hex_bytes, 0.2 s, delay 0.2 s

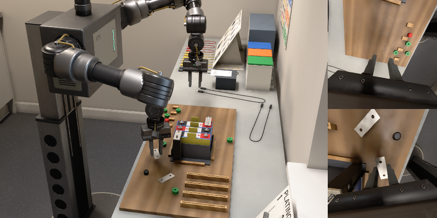R -37 945 1385, 0 100 1, -98 0 -22, 24. L 139 824 1761, 0 100 0, -98 0 18, 33. Base. Camera 1009, 0 48 88, 100 1 0

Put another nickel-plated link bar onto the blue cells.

7E064E6237FE7F48D4FFF800800800800800800B2D800800800
